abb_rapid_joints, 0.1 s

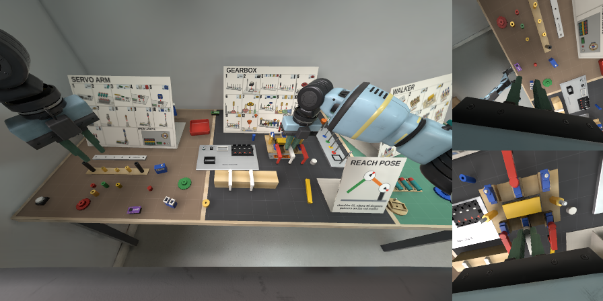R joints 106 39 -80 83 81 -92 -135, 582 -245 885, 0 0 -100, -2 -100 0, 13. L joints 118 66 -73 117 99 -105 -75, 431 327 1026, 0 -1 -100, 80 -60 1, 24. Torso joints 404. Base. Head 0 49. Camera 193 0 1305, 66 0 -76, 0 -100 0
T_ROB_R: MoveAbsJ [106.1,38.5,-80.3,83.1,81.2,-91.6,-135.3], vmax, fine, tool0;
T_ROB_R: g_MoveTo 13.0;
T_ROB_L: MoveAbsJ [117.7,65.8,-72.9,116.8,98.7,-105.2,-74.8], vmax, fine, tool0;
T_ROB_L: g_MoveTo 24.2;
Set_torso [403.7];
Set_base [0.0,0.0,0.0];
Set_head [-0.1,49.1];

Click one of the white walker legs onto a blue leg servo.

T_ROB_R: g_MoveTo 28.0;
